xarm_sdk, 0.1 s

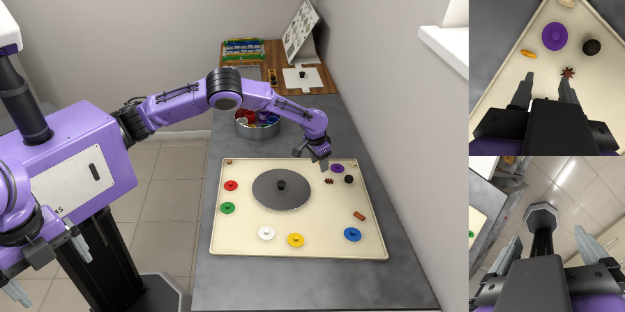R 401 -137 369, 0 0 -100, 0 -100 0, 94. L 441 699 64, 10 23 -97, 91 -41 0, 46. Base. Camera 840 -132 857, -54 54 -64, 74 67 -6
right.set_servo_cartesian([401.3, -136.9, 369.4, -180.0, 0.0, 0.0])
right.set_gripper_position(850)
left.set_servo_cartesian([441.0, 698.9, 64.4, -179.8, -14.8, 65.7])
left.set_gripper_position(416)
base.move(0.0, 0.0, 0.0)

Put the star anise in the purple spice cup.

right.set_servo_cartesian([401.2, -137.0, 369.5, -180.0, 0.0, 0.0])
left.set_servo_cartesian([483.0, 694.1, 59.0, -180.1, -16.8, 61.8])
